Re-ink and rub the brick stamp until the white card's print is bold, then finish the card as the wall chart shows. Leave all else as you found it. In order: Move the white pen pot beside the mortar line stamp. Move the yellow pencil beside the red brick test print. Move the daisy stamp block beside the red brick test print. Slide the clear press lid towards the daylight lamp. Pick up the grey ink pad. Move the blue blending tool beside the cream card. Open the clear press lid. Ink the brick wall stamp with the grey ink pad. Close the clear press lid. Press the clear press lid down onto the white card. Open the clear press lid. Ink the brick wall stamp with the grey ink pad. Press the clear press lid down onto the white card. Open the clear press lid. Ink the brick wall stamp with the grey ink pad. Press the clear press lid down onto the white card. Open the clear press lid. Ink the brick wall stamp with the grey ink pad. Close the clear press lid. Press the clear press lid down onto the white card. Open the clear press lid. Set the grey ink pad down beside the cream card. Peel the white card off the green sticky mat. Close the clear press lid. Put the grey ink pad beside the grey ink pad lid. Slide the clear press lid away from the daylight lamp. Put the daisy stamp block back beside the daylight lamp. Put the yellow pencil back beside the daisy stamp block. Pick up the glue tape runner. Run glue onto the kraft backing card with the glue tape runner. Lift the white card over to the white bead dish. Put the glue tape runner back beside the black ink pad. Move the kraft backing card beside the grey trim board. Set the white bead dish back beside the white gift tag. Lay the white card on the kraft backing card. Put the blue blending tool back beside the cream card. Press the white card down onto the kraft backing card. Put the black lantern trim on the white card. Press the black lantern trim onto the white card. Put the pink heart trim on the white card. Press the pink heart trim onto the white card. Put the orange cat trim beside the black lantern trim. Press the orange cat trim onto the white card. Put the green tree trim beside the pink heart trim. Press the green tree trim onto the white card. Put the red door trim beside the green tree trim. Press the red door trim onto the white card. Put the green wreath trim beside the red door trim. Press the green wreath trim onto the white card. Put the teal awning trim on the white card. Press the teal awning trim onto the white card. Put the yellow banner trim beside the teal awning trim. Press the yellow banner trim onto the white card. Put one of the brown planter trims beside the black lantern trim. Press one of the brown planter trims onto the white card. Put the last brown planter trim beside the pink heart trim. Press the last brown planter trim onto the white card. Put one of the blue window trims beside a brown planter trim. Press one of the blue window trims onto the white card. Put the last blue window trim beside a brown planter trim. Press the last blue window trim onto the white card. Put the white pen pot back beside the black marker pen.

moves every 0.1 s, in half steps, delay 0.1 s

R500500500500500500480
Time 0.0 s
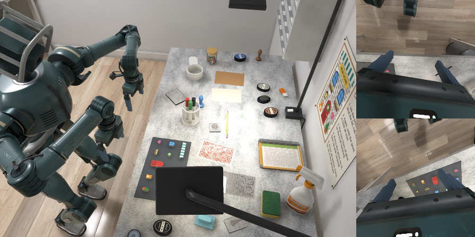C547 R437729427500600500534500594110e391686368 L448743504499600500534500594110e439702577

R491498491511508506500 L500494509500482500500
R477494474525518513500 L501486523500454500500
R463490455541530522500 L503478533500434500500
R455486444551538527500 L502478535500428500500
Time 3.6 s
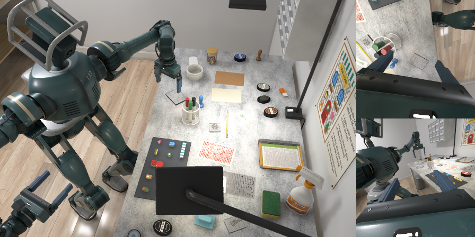C547 R402712384549500587587500451090e312708377 L486730514500600500422500562110e480700584

B503515482
R502500501 B505523473
B506528466
B507532461
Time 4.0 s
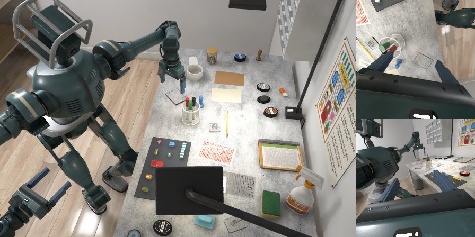C547 R400712387555500584584500445090e310708387 L493730511500600500426500567110e492700582

B507534457
B508534457
B508534458
B507531461
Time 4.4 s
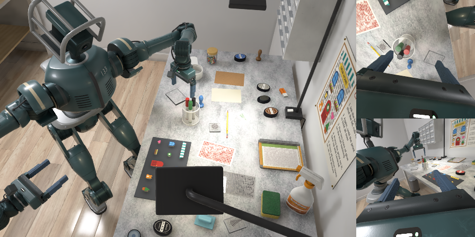C547 R397712394565500576576500435090e308708405 L505729506500600500435500576110e513700576

B506527466
B505521473
B503515481
B501508490
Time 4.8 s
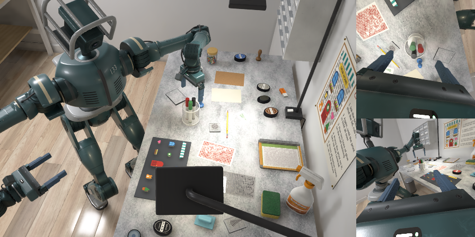C547 R396712399571500571571500429090e308708418 L513730501500600500442500581110e526700570

hold
hold
hold
hold
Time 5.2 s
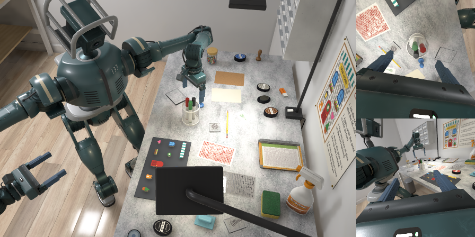C547 R396712399571500570570500429090e308708418 L513730501500600500442500581110e527700570

L500504500
L496528503
L493556505
L493568505500502500500
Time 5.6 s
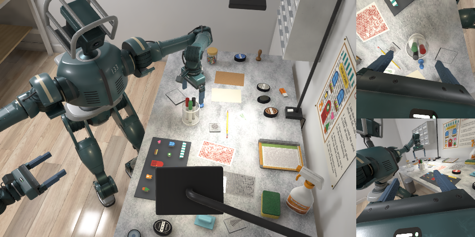C547 R396712399571500570570500429090e308708418 L512735501500600500442500581110e526702572

L494568503
L497564501
L500560500
L500554500
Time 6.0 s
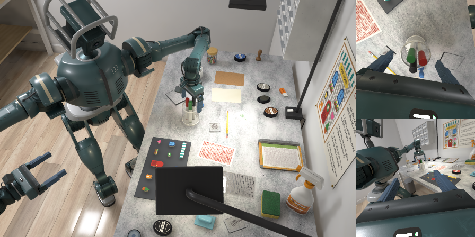C547 R396712399571500570570500429090e308708418 L511749502500600500443500582110e525705575

L500546500
L500528500
hold
hold
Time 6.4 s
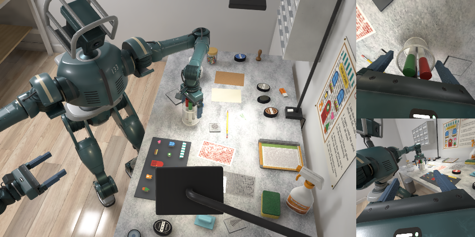C547 R396712399571500570570500429090e308708418 L511756502500600500443500582110e525706576

hold
hold
L500500500500500500495
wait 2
L500500500500500500495
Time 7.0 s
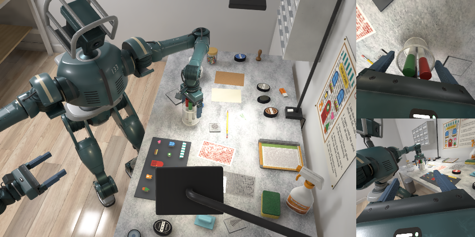C547 R396712399571500570570500429090e308708418 L511755502500600500443500582105e525706576

hold
L500500500500500500495
hold
L500500500500500500495
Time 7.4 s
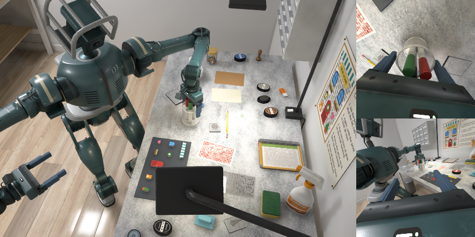C547 R396712399571500570570500429090e308708418 L511755502500600500443500582095e525706576

hold
L500500500500500500495
hold
L500500500500500500495
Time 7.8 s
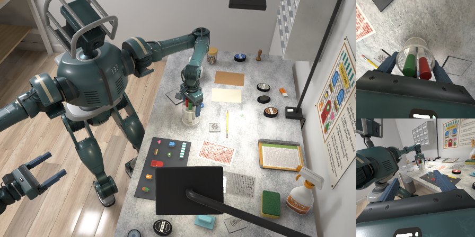C547 R396712399571500570570500429090e308708418 L511755502500600500443500582085e525706576

hold
L500500500500500500495
hold
L500500500500500500495
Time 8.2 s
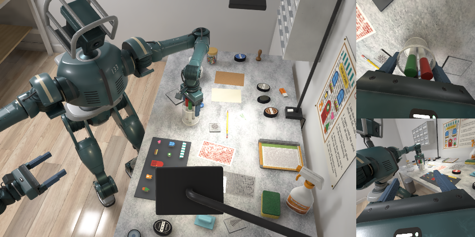C547 R396712399571500570570500429090e308708418 L511755502500600500443500582079e525706576

hold
hold
L500476500
L502456496
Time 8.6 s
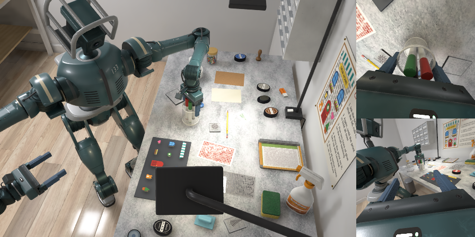C547 R396712399571500570570500429090e308708418 L511754502500600500443500582079e525705576

L509452475
L515464454
L521480430e525486427
L527492415e524486416
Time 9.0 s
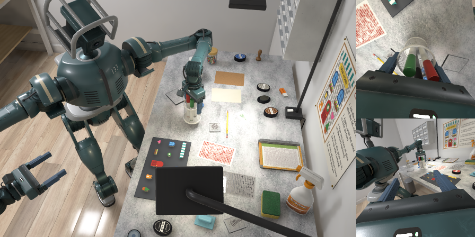C547 R396712399571500570570500429090e308708418 L514746493499600500443500582079e529703566

L530498409e520490411
L528500409e515496413
L528498409e509494414
L529500407e504494412
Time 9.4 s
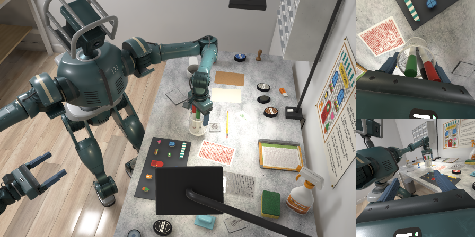C547 R396712399571500570570500429090e308708418 L521746474500600500443499582079e532702547

L531498408e499494416
L531500408
L530500409
L528500409
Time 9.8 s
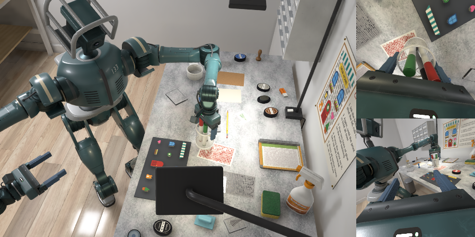C547 R396712399571500570570500429090e308708418 L527746455500600500443500582079e531701529

L529500407
L531500408
L530500409
L529500411
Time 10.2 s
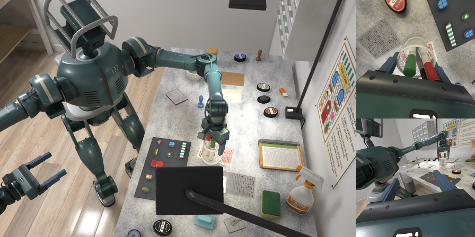C547 R396712399571500570570500429090e308708418 L534746435499600500443499582079e525700509

L529500416
L526502425
L519512447
L512524468
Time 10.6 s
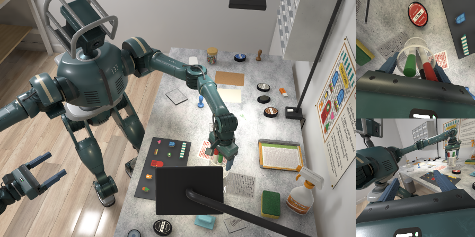C547 R396712399571500570570500429090e308708418 L538747420500600500443500582079e513700490

L507532486500500500500
L503534495
L501524498
hold
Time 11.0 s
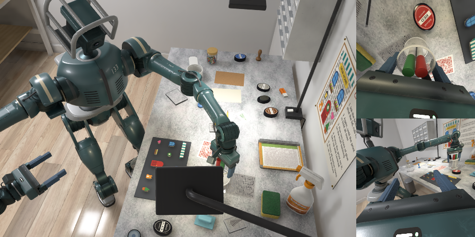C547 R396712399571500570570500429090e308708418 L539754418500600500443500582079e510703487

hold
hold
L499502502
L499504502
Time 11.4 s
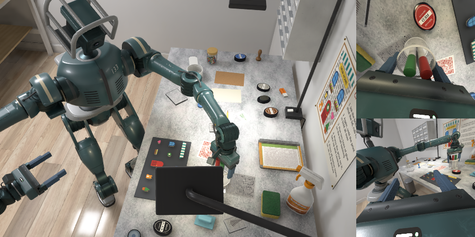C547 R396712399571500570570500429090e308708418 L539754418500600500443500582079e511703487

L500506500
L500506500
L500498500
L500498500
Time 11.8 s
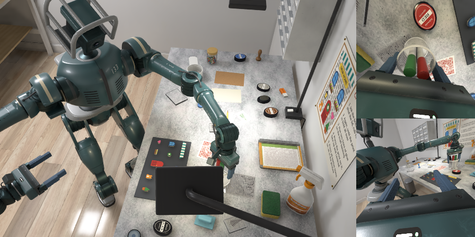C547 R396712399571500570570500429090e308708418 L540754418500600500443500582079e511703488

hold
hold
hold
hold
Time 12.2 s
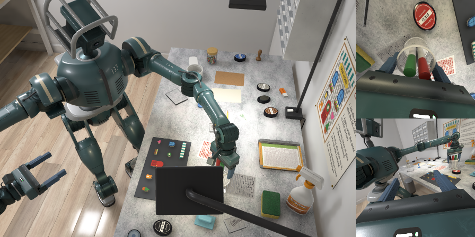C547 R396712399571500570570500429090e308708418 L540754418500600500443500582079e511703487

L500500500500500500490
hold
L500504500499500497531
hold
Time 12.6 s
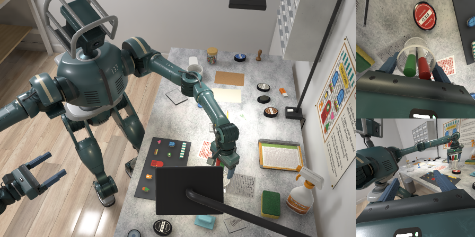C547 R396712399571500570570500429090e308708418 L539755418500600500443500582084e511703488

L500502500500500500500
hold
hold
hold
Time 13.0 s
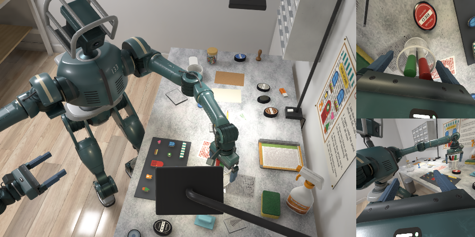C547 R396712399571500570570500429090e308708418 L539755418500600500443500582110e511703488

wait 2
L500474500
L500446500
L499424502
L498420504
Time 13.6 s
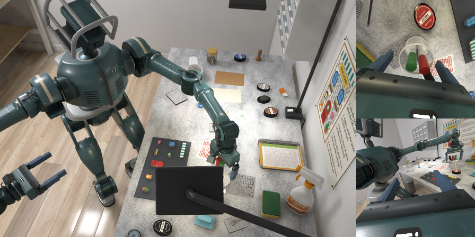C547 R396712399571500570570500429090e308708418 L539748418500600500443500582110e510699487

L504426518
L509438539
L516464567
L519490587500500500460
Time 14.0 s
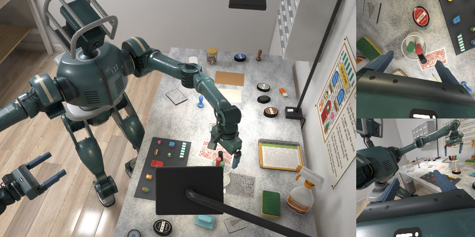C547 R396712399571500570570500429090e308708418 L541733424501600500443501582110e516693495

L522508600500498500460
L521516602500496500460
L520524599501484503460
L521532597501468503460
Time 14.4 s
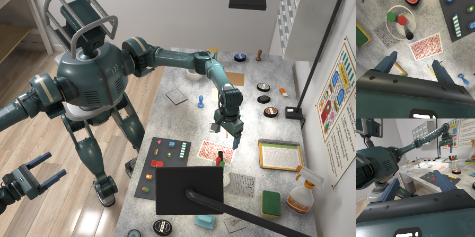C547 R396712399571500570570500429090e308708418 L545735444501600499441501581083e529696519

L520540594501458503460
L518544593500456500466
L519546592502456501500
L519546592501456503500
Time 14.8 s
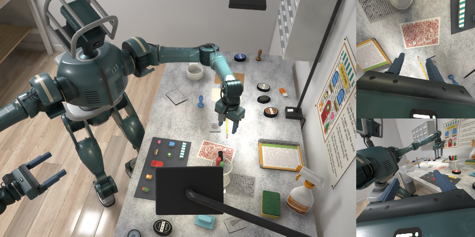C547 R396712399571500570570500429090e308708418 L548743464501600499420501560047e532701539

L519546592499458502500
L519544592500458500500
L519542587500460500500
L518538577500464500500
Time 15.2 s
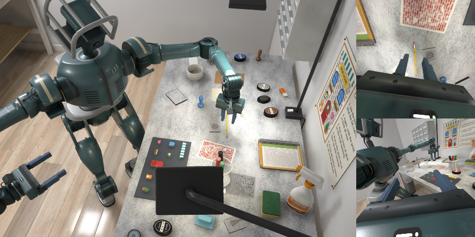C547 R396712399571500570570500429090e308708418 L552752484501600499405501532036e531705558

L513530561502470501500
L507522542502480501500
L504512522500490500500
L502504508500496500500
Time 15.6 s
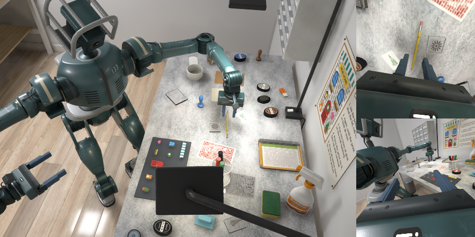C547 R396712399571500570570500429090e308708418 L554758495500600500401500513036e529706566

hold
hold
hold
L500518500500500500492
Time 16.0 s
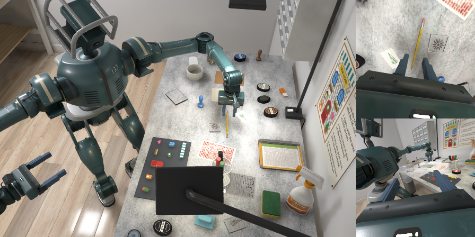C547 R396712399571500570570500429090e308708418 L555758496500600500401500512036e529706566

L501536498
L500544500
L501538498
L500534500
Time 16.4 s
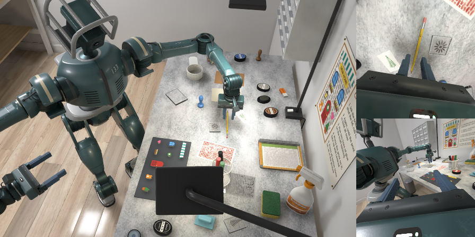C547 R396712399571500570570500429090e308708418 L555765496500600500401500512028e529708566

L500528500
L500518500
hold
hold
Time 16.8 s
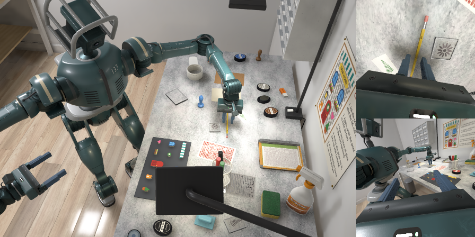C547 R396712399571500570570500429090e308708418 L555770495500600500401500512028e529709565

hold
L500502500
L500504500
L500506500
L500508500
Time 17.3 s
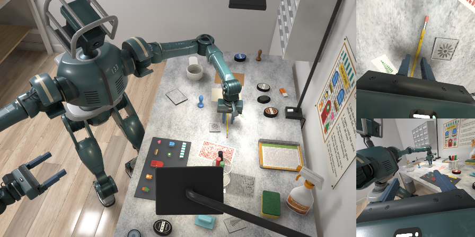C547 R396712399571500570570500429090e308708418 L555771495500600500401500512028e529709565

L500508500
L500508500
L500506500
L500506500
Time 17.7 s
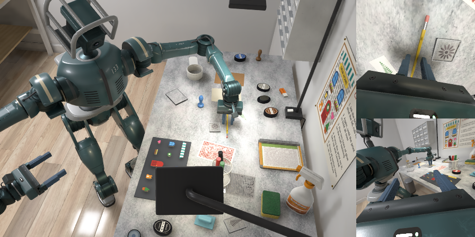C547 R396712399571500570570500429090e308708418 L555772495500600500401500512028e529709565

L500500500
hold
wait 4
L502500501
L502500501499498502496
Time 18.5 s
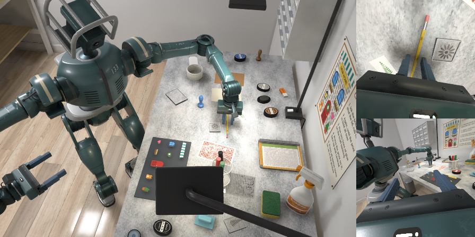C547 R396712399571500570570500429090e308708418 L555772495500600500401500512028e529709565

hold
L500500500500500500496
hold
L500500500502500501496
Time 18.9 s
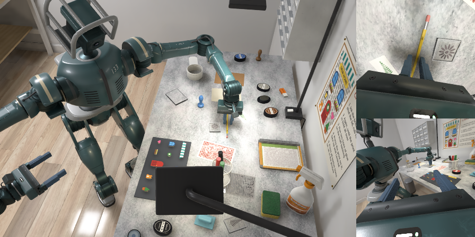C547 R396712399571500570570500429090e308708418 L555772495500600500401500512020e529709565

hold
L500498500500500500496
hold
L500500500500500500497
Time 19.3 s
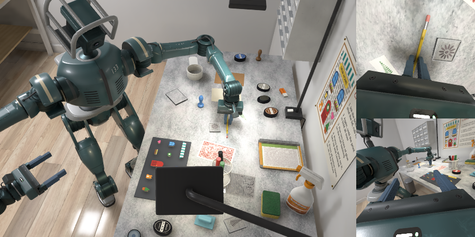C547 R396712399571500570570500429090e308708418 L555772496499600500401499512012e529709565

hold
L500500500500500500497
L500500500
hold
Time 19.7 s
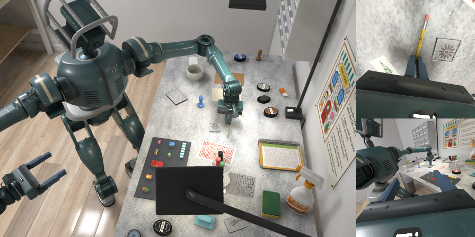C547 R396712399571500570570500429090e308708418 L555772495499600500401499512006e529709565

hold
L500476500
L497452496
L483448477
L465462454500502500500
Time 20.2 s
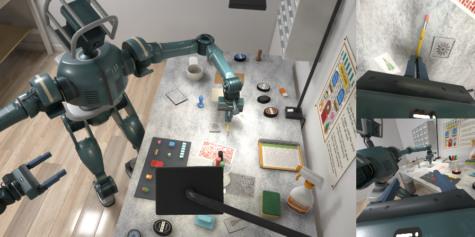C547 R396712399571500570570500429090e308708418 L554765494500600500401500512006e529708564

L451480434
L443492420500502500500
L438500413500502500500
L437502414500502500500
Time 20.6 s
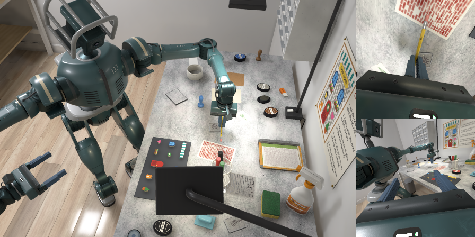C547 R396712399571500570570500429090e308708418 L542762478500600500401500513006e532709552

L437500414500502500500e505496421
L437500414500504500500
L439498415
L437500414
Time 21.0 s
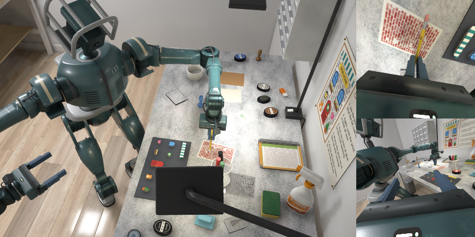C547 R396712399571500570570500429090e308709418 L529762460500600501401500515006e532708534

L440500416499502502500
L442502422
L454512437498502499500
L470524459498502499500
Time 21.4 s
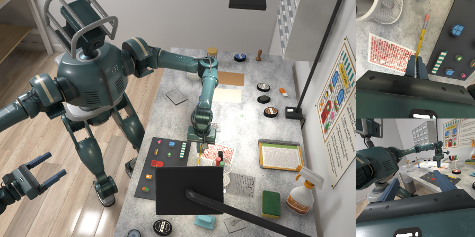C547 R396712399571500570570500429090e308709418 L518763444500600500401500516006e529709517

L486536479
L495538493
L500534500
L500524500
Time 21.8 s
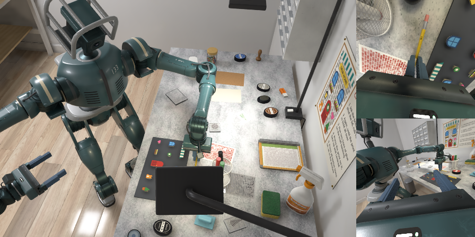C547 R396712399571500570570500429090e308709418 L516770441500600500401499517006e528713515

L500514500
L500504500
hold
hold
L500500500500500500520
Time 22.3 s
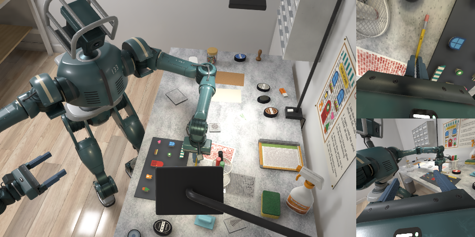C547 R396712399571500570570500429090e308709418 L516772441500600500401500517006e528713515

hold
L499500502
hold
hold
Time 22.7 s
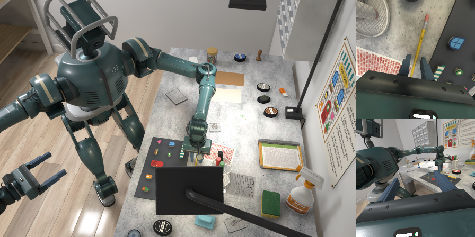C547 R396712399571500570570500429090e308709418 L516772441500600500401500517026e528713515

hold
hold
hold
L500472500
L501444503500496500540
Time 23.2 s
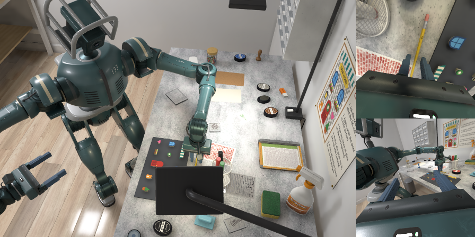C547 R396712399571500570570500429090e308709418 L516770441499600500401499517026e528713515

L509436516500482500540
L520450535500462500540
L528470553500442500533
L533486565500428500500
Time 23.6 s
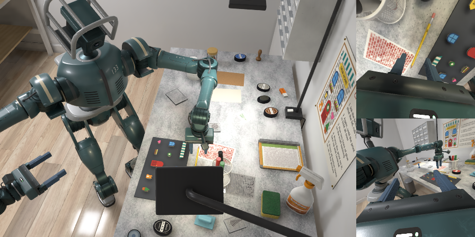C547 R396712399571500570570500429090e308709418 L519760448500600500400500492057e530708522

L537496572500422500500
L537500572502422501500e512492572
L537500572502422501500
L537498572500420500500
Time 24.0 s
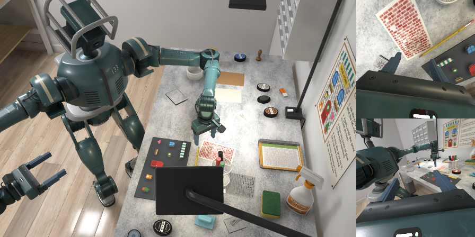C547 R396712399571500570570500429090e308708418 L527759463500600500421500439072e533707537

L537498572500422500500
L539498572500422500500
L539498572502422501500
L535498571502424501500
